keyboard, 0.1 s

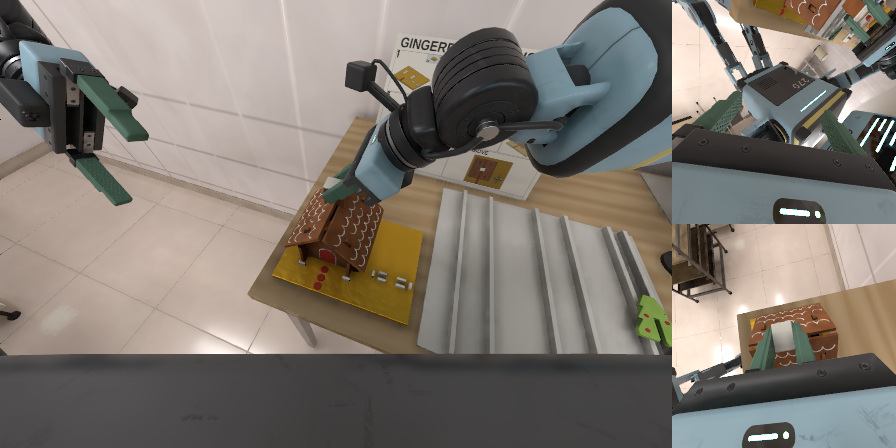R -1 252 251, -60 77 22, 34 0 94, 24. L -259 181 217, 65 48 -59, 65 -75 10, 110. Base. Head 0 54. Camera 430, 0 81 59, 100 0 0

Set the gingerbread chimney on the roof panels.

R> x24
